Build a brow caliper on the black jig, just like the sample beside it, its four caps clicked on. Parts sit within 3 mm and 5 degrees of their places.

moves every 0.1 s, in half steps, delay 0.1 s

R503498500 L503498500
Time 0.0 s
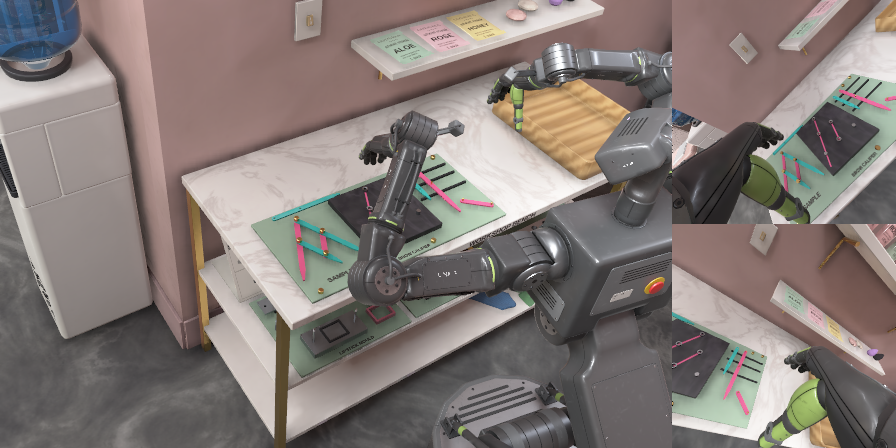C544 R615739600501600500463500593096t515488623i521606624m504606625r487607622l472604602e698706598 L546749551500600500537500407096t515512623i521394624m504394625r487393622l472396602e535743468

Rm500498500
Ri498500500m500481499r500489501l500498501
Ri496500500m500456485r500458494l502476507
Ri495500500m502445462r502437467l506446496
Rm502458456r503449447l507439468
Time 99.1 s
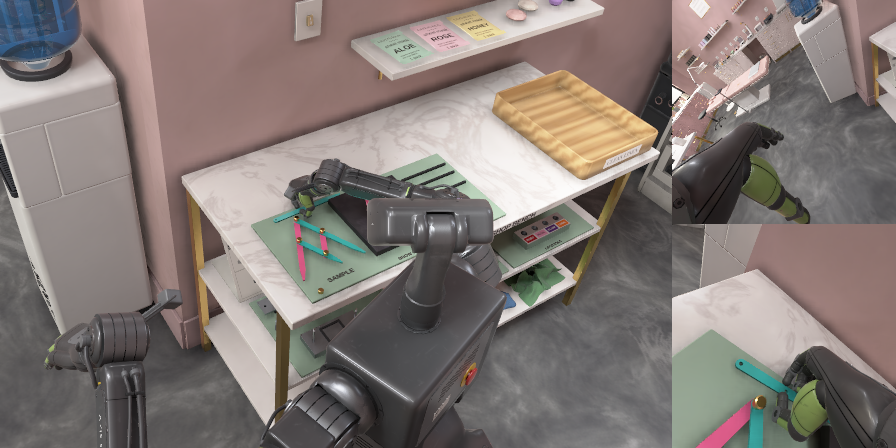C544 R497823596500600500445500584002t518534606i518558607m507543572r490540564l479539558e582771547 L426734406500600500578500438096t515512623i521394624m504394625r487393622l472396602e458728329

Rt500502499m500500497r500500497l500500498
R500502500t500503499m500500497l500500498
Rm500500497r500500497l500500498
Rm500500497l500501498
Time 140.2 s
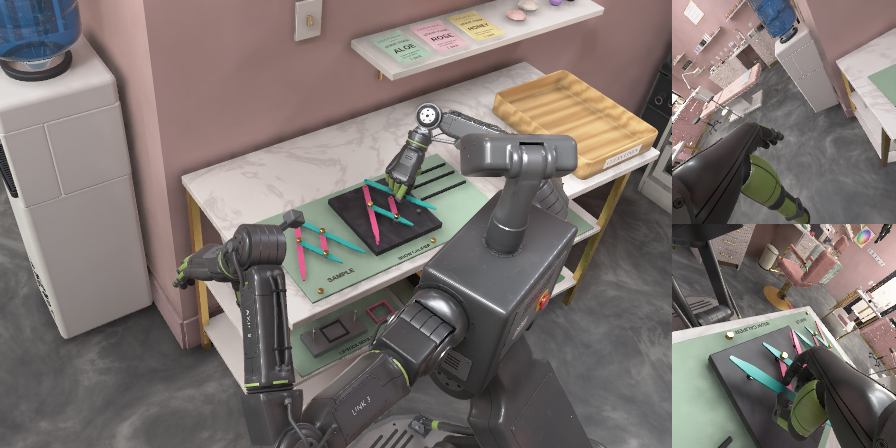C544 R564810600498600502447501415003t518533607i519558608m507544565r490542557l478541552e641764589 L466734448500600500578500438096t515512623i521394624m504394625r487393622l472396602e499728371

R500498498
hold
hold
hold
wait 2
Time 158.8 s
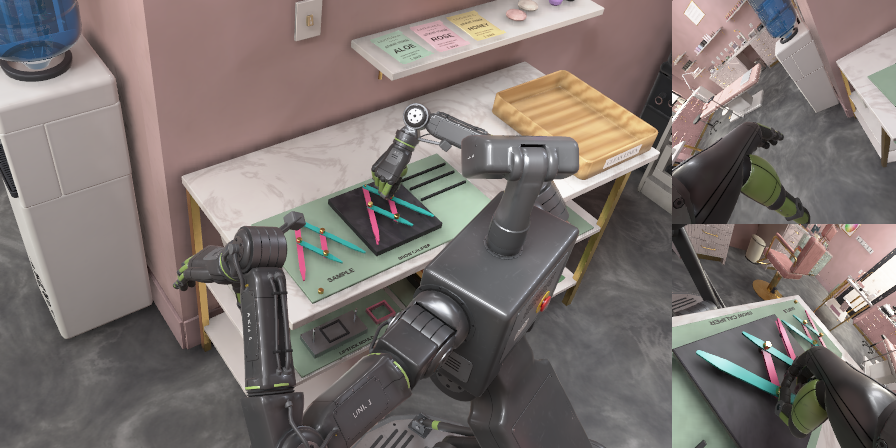C544 R556812604499600500440500420000t517540604i520551605m506543565r490541557l478540552e631768590 L467734448499600500578500438096t515512623i521394624m504394625r487393622l472396602e499728371

R482480465t500490502i498514502m500500507r500499508l500499507
R466470436500502502500t500489502i498515502m500500506
R455478417t500489503
R450490408500502500500t500495501m500500502r500500502
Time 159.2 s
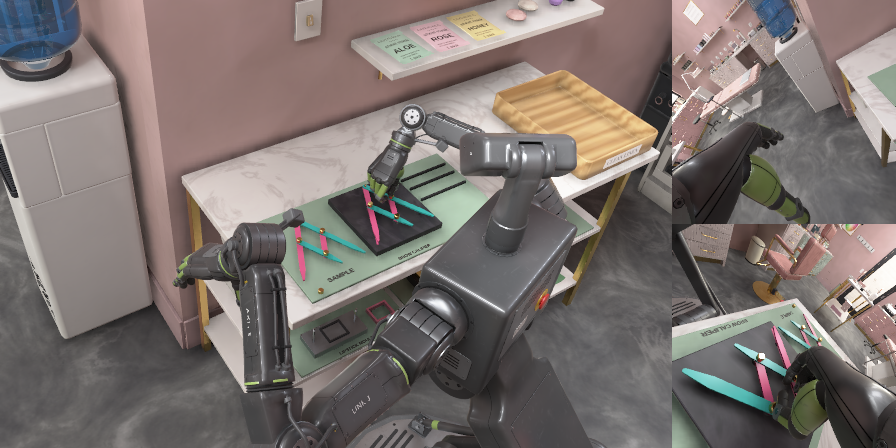C544 R551808595500600500440500420007t517532606i518564607m506543571r490540565l478539559e631769590 L466734449500600500578500438096t515512623i521394624m504394625r487393622l472396602e499728371

R448498406500504500500m500501503e474514498
R448498408
R450498408
R450498408500502502500
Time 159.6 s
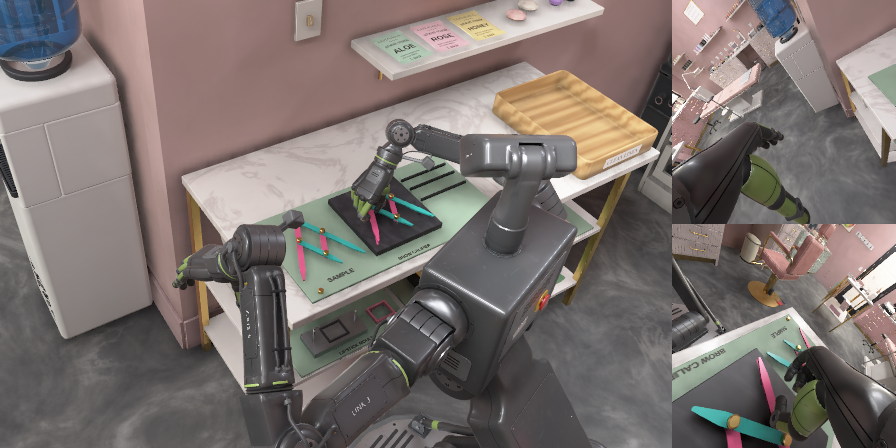C544 R540808575500600501438501421012t518528607i517566608m506544574r490540566l478539559e623773589 L466734448500600500578500438096t515512623i521394624m504394625r487393622l472396602e499728371

R450500408500504502500
R450500408
R450498406498502500500
R450498408500504500500
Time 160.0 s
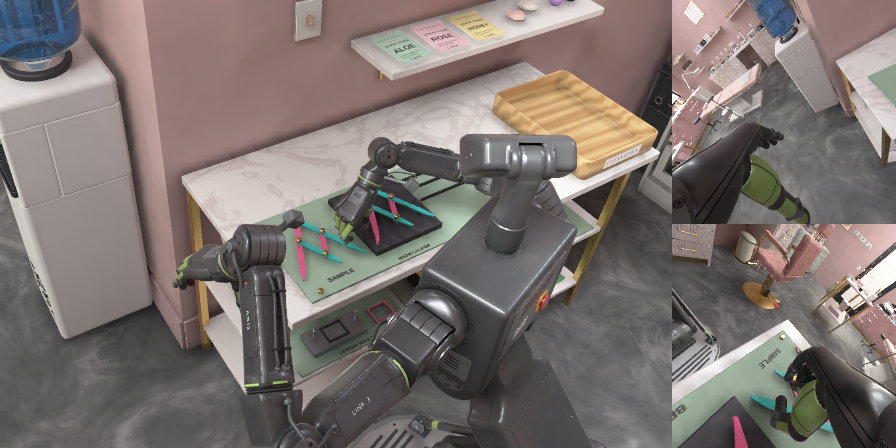C544 R529808555500600501437500423012t518528607i517566608m506544574r490540566l478539559e611778586 L466734448500600500578500438096t515512623i521394624m504394625r487393622l472396602e499728371

R450498408500504502500
R450500408
R453512417500502502500
R461528427500504500500
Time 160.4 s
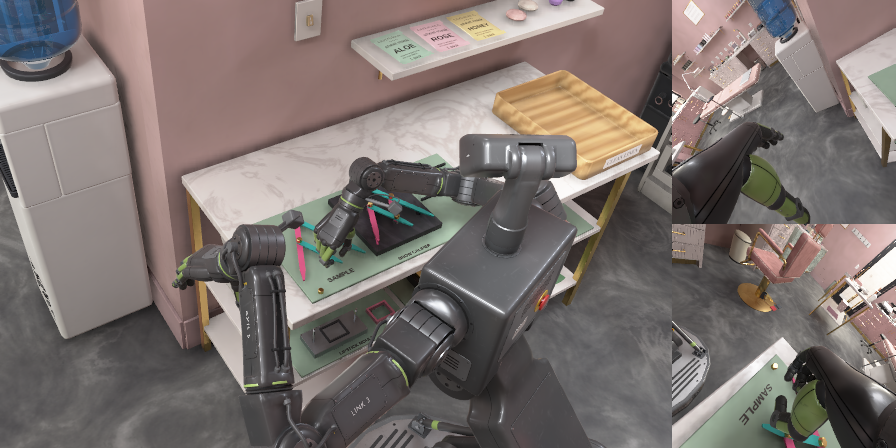C544 R517808535500600500435500424012t518528607i517566608m506544574r490540566l478539559e596783580 L466734448500600500578500438096t515512623i521394624m504394625r487393622l472396602e499728371

R479540454
R493542482
R502530498
R502516500
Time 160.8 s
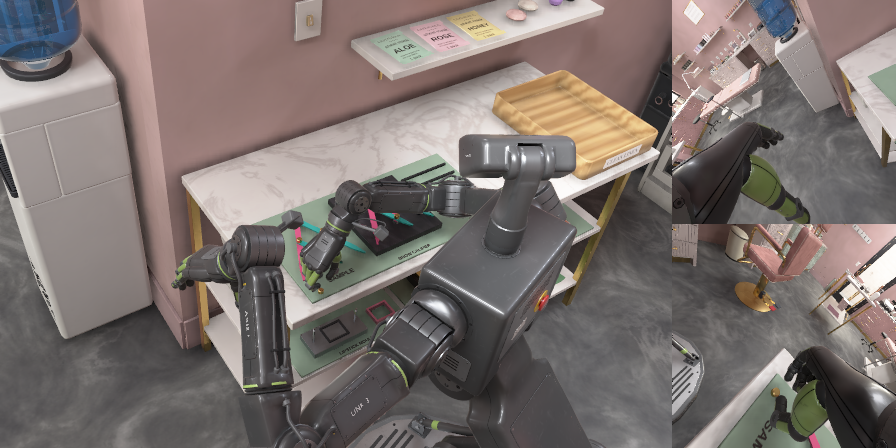C544 R513817526500600500434500425012t518528607i517566608m506544574r490540566l478539559e593787575 L466734448500600500578500438096t515512623i521394624m504394625r487393622l472396602e499728371

hold
hold
hold
hold
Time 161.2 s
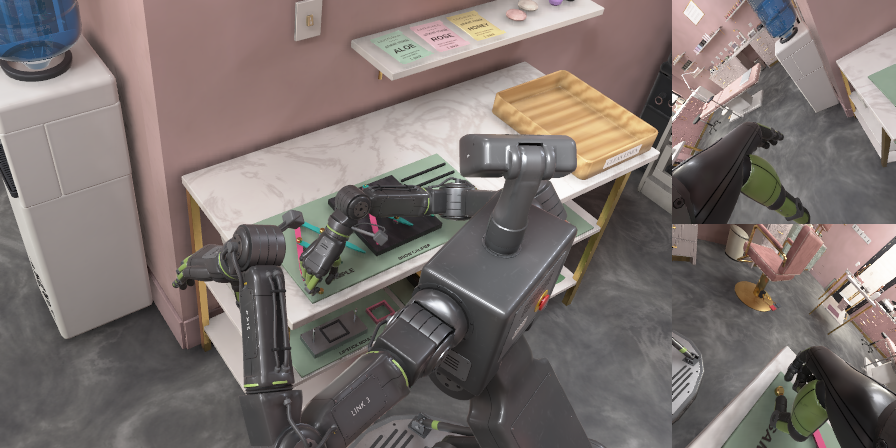C544 R513818526500600500434500425012t518528607i517566608m506544574r490540566l478539559e593787575 L466734448500600500578500438096t515512623i521394624m504394625r487393622l472396602e499728371

hold
hold
R504498502
hold
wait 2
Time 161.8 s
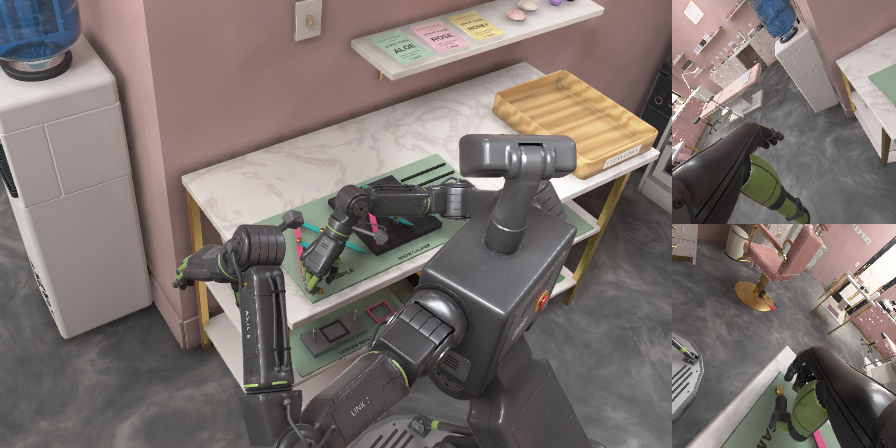C544 R513818527500600500434500425012t518528607i517566608m506544574r490540566l478539559e594787575 L466734448500600500578500438096t515512623i521394624m504394625r487393622l472396602e499728371

R502500502
R500504502
R498506500
R496506498
R498506500
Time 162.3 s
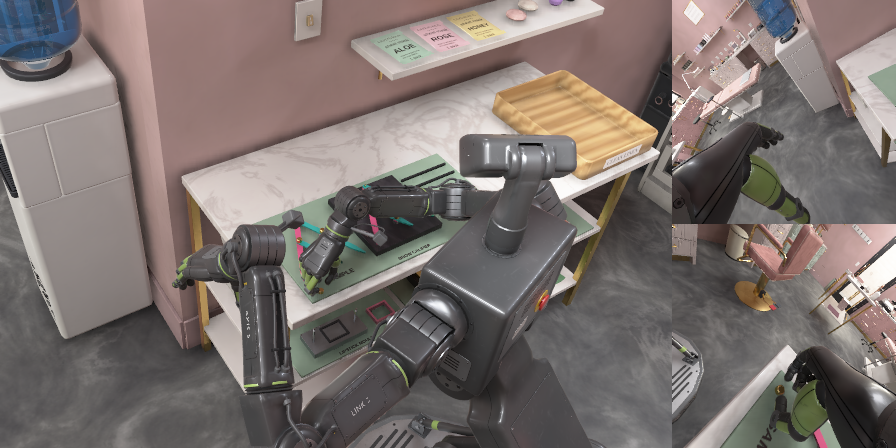C544 R512819527500600500434500425012t518528607i517566608m506544574r490540566l478539559e593788575 L466734448500600500578500438096t515512623i521394624m504394625r487393622l472396602e499728371

R500508500
R502510500
R502508500
R502506500
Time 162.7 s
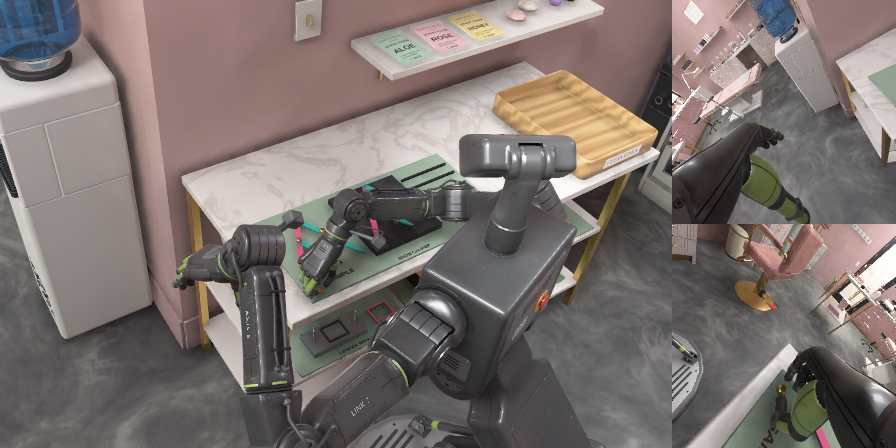C544 R512821527500600500434500425012t518528607i517566608m506544574r490540566l478539559e594788574 L466734448500600500578500438096t515512623i521394624m504394625r487393622l472396602e499728371

R502506500
R502506500
R502504500
R502504500
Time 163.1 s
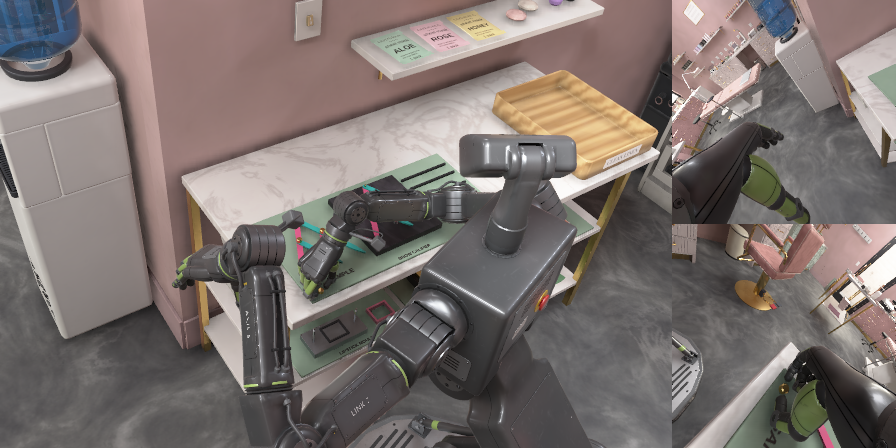C544 R512823527500600500434500425012t518528607i518566607m506544574r490540566l478539559e594789574 L466734448500600500578500438096t515512623i521394624m504394625r487393622l472396602e499728371

R502498500
Rt500499500
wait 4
Rt500505500i500495501
R504498502
hold
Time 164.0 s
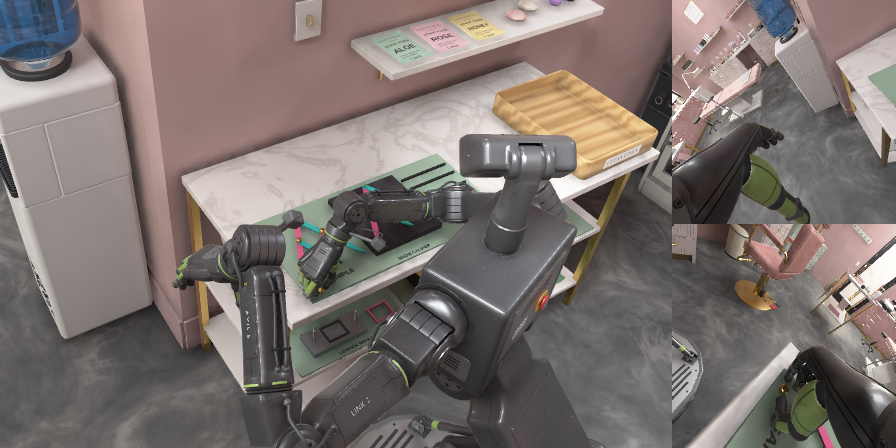C544 R512822526500600500434500425008t518531607i518563608m506544574r490540566l478539559e594789574 L466734448500600500578500438096t515512623i521394624m504394625r487393622l472396602e499728371

Rt500502500i501494500
Ri501494500
R502500500t500502500i501494500
Rt500499499i500499499
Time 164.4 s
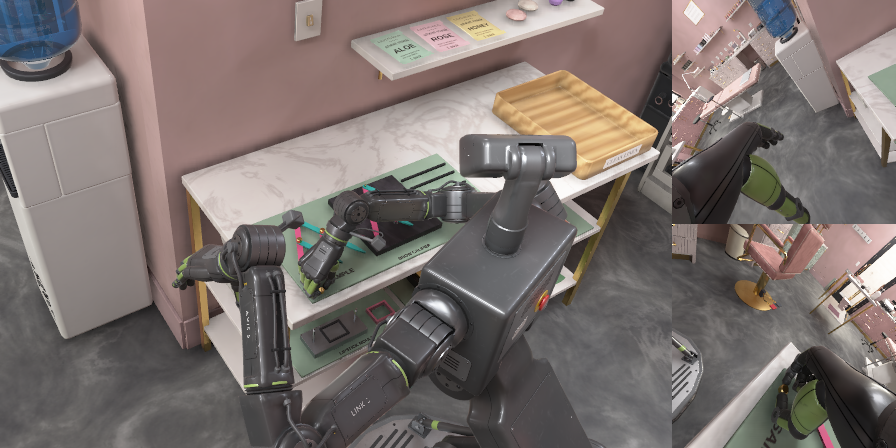C544 R512822527500600500434500425004t518532607i518559609m506544574r490540566l478539559e594789574 L466734448500600500578500438096t515512623i521394624m504394625r487393622l472396602e499728371

Rt500502498i500498498m500500498r500500498l501500499
Ri500497498m500500497r500500497l501500497
Rt501504498i501496498m500500497
Rm500500497r500500497l501500497
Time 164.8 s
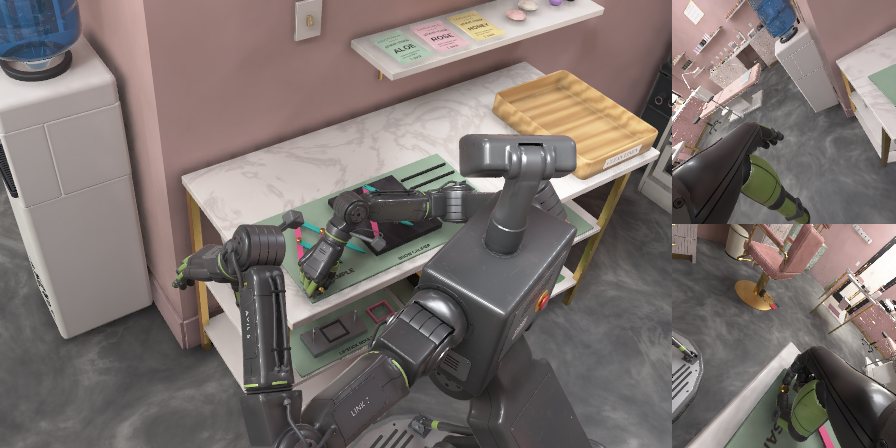C544 R512823527500600500434500425003t518533606i518558608m506544572r490540563l479539557e594789574 L466734448500600500578500438096t515512623i521394624m504394625r487393622l472396602e499728371

Rt500501500i500497499m500500497r500500497l500500498
Rm500500497l500501498
Ri500497499m500500497r500501498
R502494502
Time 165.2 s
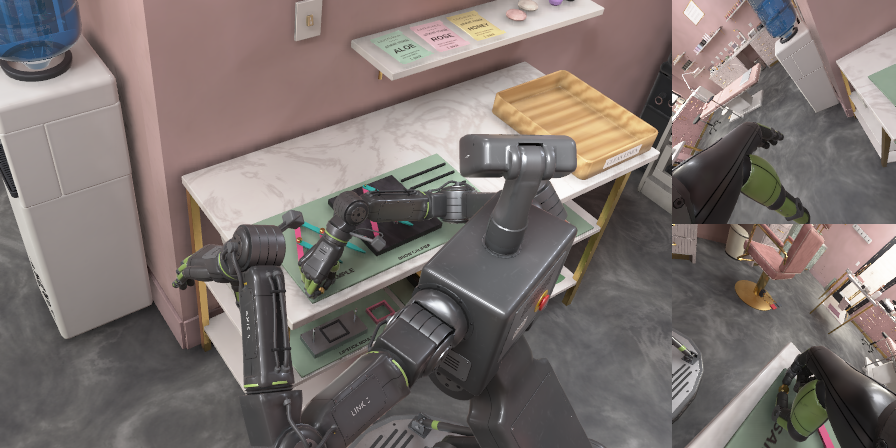C544 R512822527500600500434500425003t518533606i518558608m506544568r490540561l479540554e594789574 L466734448500600500578500438096t515512623i521394624m504394625r487393622l472396602e499728371

R502484502
R500468500
R503452508
R510436525
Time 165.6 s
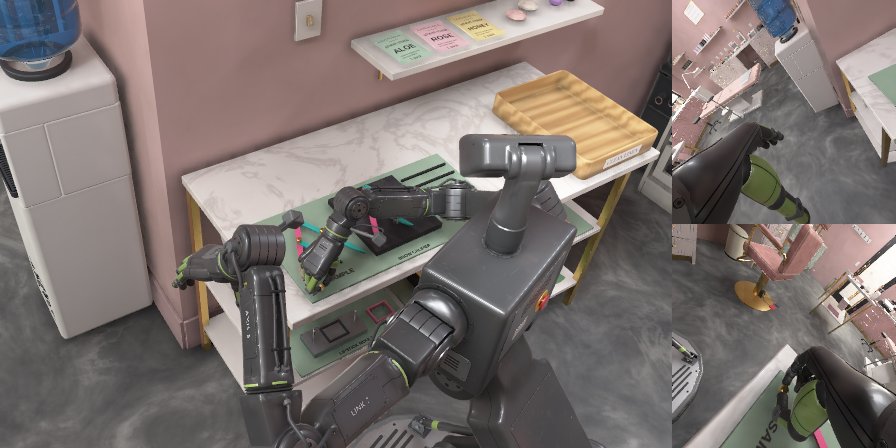C544 R512817527500600500434500425003t518533606i518558608m506544567r490541560l479540554e593786576 L466734448500600500578500438096t515512623i521394624m504394625r487393622l472396602e499728371

R519438551
R527462580
R534484596
R537494605
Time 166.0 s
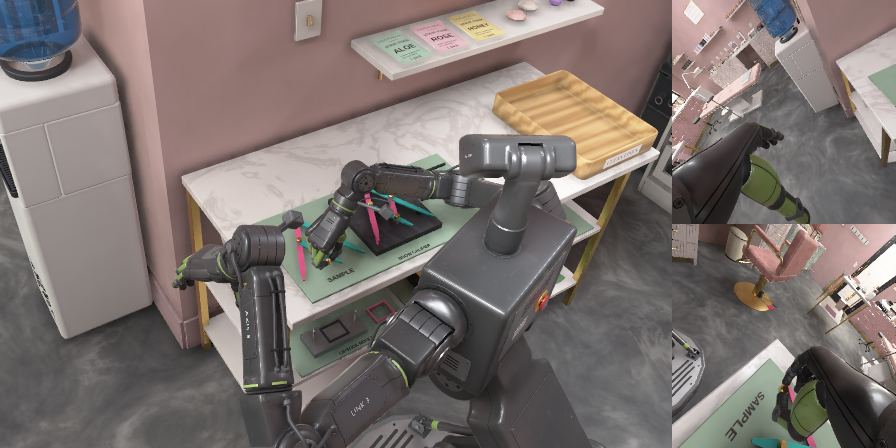C544 R517808543500600500434500425003t518533606i518558608m506544567r490541560l479540554e600781582 L466734448500600500578500438096t515512623i521394624m504394625r487393622l472396602e499728371

R535498605
R535500603
R535500603
R535498605
